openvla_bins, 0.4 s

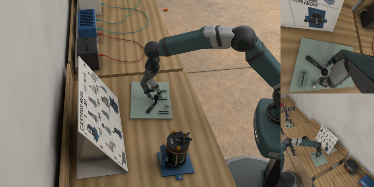R 71 13 1376, 49 83 27, -65 14 75, 25, tips 15 19 124, 15 74 125, 6 44 75. Base. Camera 969, 0 -75 -66

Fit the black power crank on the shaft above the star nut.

128 128 128 128 128 128 33 128 133 128 128 122 128 128 128 128 128 128 128
